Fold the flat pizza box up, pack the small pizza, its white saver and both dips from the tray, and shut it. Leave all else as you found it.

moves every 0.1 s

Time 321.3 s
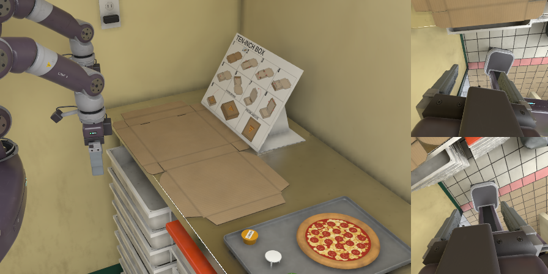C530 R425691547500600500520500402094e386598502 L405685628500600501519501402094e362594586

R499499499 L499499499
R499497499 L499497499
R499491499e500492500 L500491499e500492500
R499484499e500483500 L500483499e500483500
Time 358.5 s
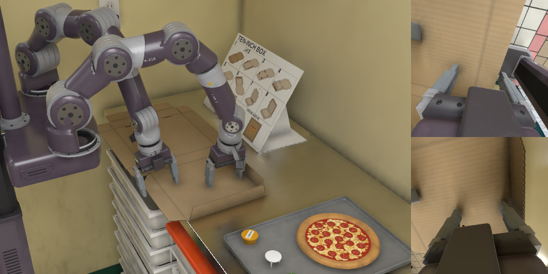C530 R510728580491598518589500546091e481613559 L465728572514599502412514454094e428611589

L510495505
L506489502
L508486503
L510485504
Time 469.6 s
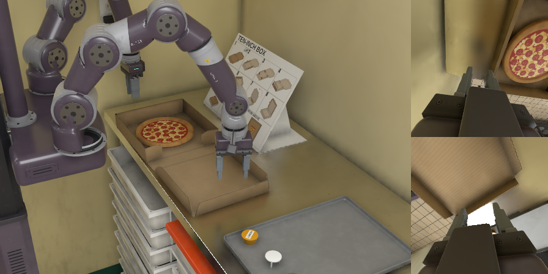C530 R515707555499600505600500508060e474594546 L432706687501600499547499412033e413586666

R518500434498489500500 L499499500
R519500433498488499500
R519500433498488499500
R520500434498488499500
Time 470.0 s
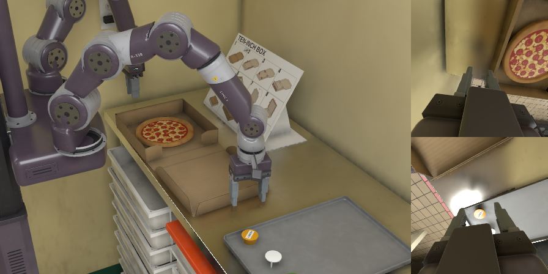C530 R525707522499600503596500528066e478598530 L432706687501600500547500412033e413586666

R520500434498488499500
R519501435498489499500
R516512442498490498500
R513526452498490498500
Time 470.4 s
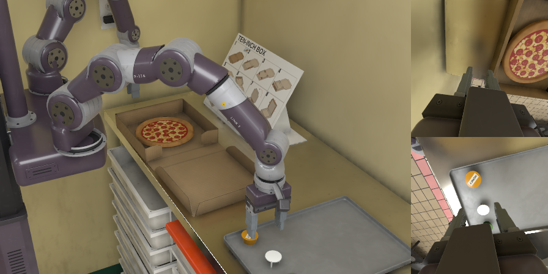C530 R533711496499600502590500543066e482607515 L432706687501600500547500412033e413586666

R508522470498493499500
R503509488
hold
hold
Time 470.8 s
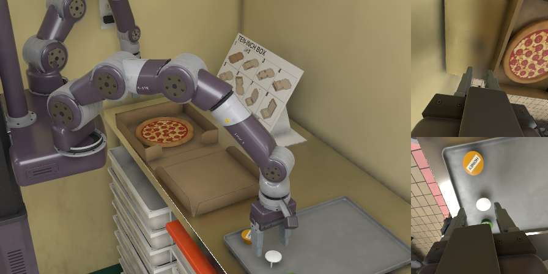C530 R535715491500600501588500547066e485615511 L432706687501600500547500412033e413586666

hold
hold
R499499501
L499499501
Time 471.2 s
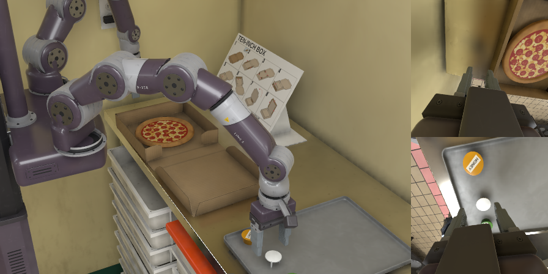C530 R535715491500600500588500547066e484614511 L432706687501600500547500412033e413586666

hold
hold
hold
R504510501
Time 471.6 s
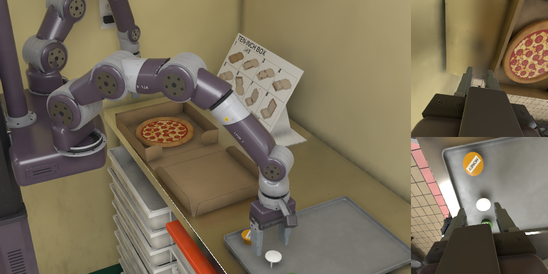C530 R535715491500600500588500547066e484614511 L432706688501600500547500412033e413586666

R509520501
R507521501
R502516500500500499494
R499509500
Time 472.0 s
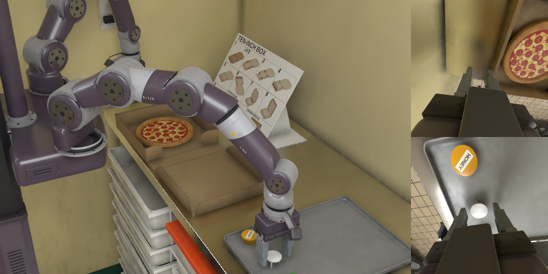C530 R538724491500600500588500547060e487622510 L433706688501600500547500412033e413586666

R498504500500500500476
hold
R499499500500500499496
hold
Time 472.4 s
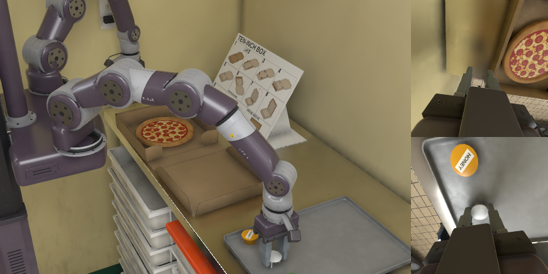C530 R538725491500600501588499547039e488623510 L432706688501600500547500412033e413586666

hold
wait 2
R499494501
R498485502
R495466508
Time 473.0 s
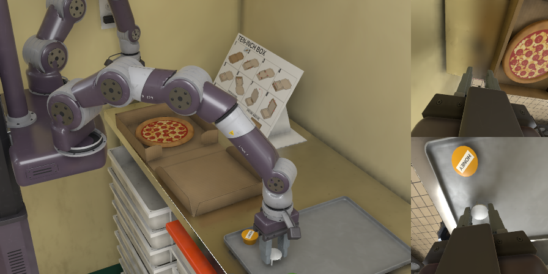C530 R538722492501600501588499547038e487621511 L432706688501600500547500412033e413586666

R491451518
R482462537500500501500 L498500501
R474481553
R471493560
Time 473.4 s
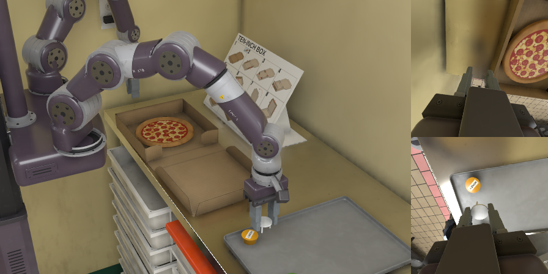C530 R531708506501600500588499547038e481603520 L432706688501600500547500412033e413586666

R471498562
R471500561
R470499560
R470499560
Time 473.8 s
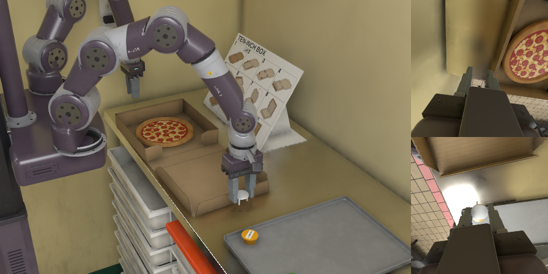C530 R520707530501600499588500547038e475595535 L432706688501600500547500412033e413586666

R470499561
R471499562
R471500561
R471500560
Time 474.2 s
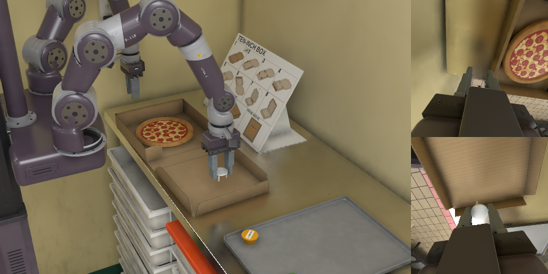C530 R506707560501600499588500547038e469591551 L432706688501600500547500412033e413586666

R471499561
R471499561
R470500561
R471500560
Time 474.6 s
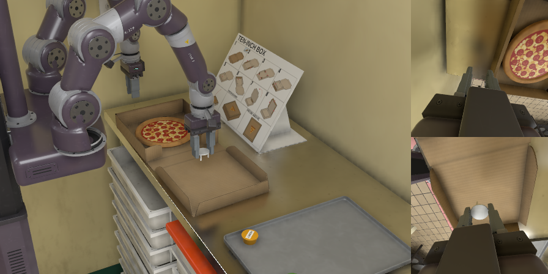C530 R493707587501600499588500547038e462591567 L432706688501600500547500412033e413586666

R472499560
R471499561
R471500560
R471500560
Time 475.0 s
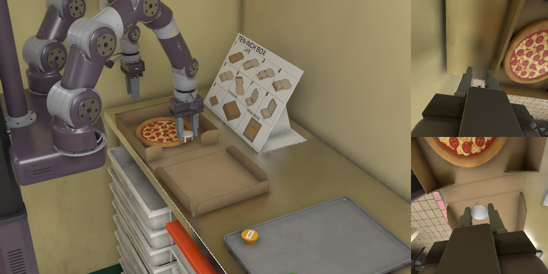C530 R483707610501600499588500547038e454594582 L432706688501600500547500412033e413586666

R471500560
R472499561
R472500560
R472505558501500500500
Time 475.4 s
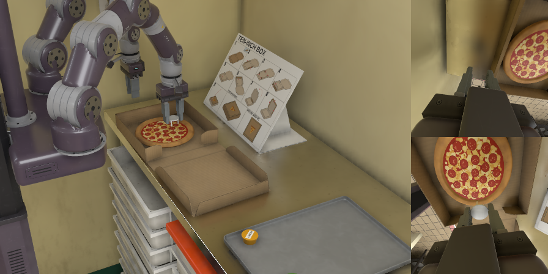C530 R469707641500600499588500547038e446601596 L432706688501600500547500412033e413586666

R475509552
R485507531
R494503509
hold
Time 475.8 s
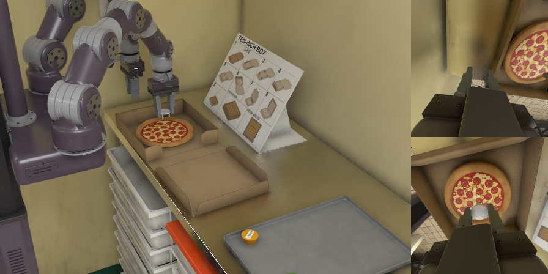C530 R462710655500600500588500547038e442610603 L432706688501600500547499412033e413586666

R500499498
R500500499
R498506498
R497513497
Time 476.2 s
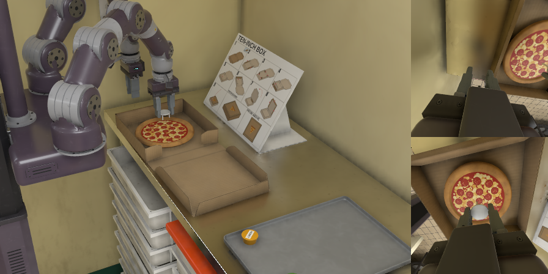C530 R461711655500600500588500547038e443610604 L432706688501600500547500412033e413586666

R498520497
R499523498
R500518499
R500511499
